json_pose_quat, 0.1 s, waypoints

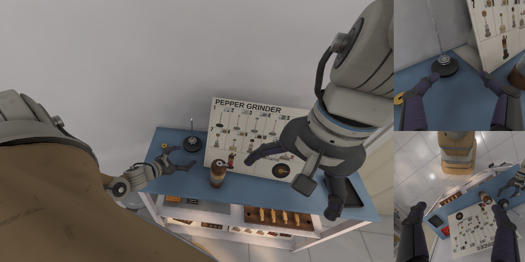R 282 30 406, 0 0 -100, 0 100 0, 126, tips 0 -74 146, 0 74 147. L 368 376 53, 92 -7 -39, -7 -100 0, 79, tips 0 49 146, 0 -47 146. Base. Head 41 49. Camera 72 55 712, 49 43 -76, 66 -75 0
{"right": {"position": [0.282, 0.030, 0.406], "rotation": [0.001, 0.000, -1.000, 0.001], "gripper": 0.126, "thumb": [0.000, -0.074, 0.146], "index": [0.000, 0.074, 0.147]}, "left": {"position": [0.368, 0.376, 0.053], "rotation": [0.020, 0.833, -0.031, 0.552], "gripper": 0.079, "thumb": [0.000, 0.049, 0.146], "index": [0.000, -0.047, 0.146]}, "base": [0.000, 0.000, 0.000], "head": [0.718, 0.856]}

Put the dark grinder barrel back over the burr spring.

{"right": {"position": [0.282, 0.029, 0.406], "rotation": [0.000, 0.000, -1.000, 0.000]}, "left": {"position": [0.336, 0.321, 0.053], "rotation": [0.021, 0.829, -0.030, 0.558], "gripper": 0.081, "index": [0.000, -0.049, 0.146]}}
